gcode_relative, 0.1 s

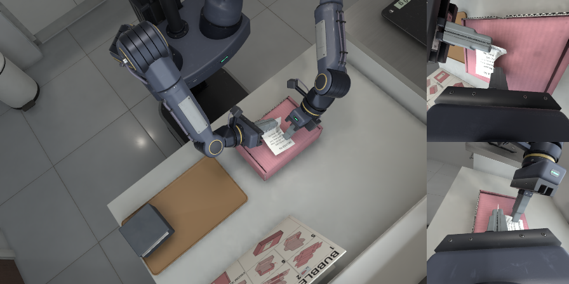R 519 -12 116, 16 89 -42, 93 0 36, 0. L 577 7 92, -7 -54 -84, -2 84 -54, 0. Base. Camera 821 -305 1051, -37 12 -92, 61 78 -14

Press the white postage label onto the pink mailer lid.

T2 G91 G1 X0.3 Y2.7 Z6.0
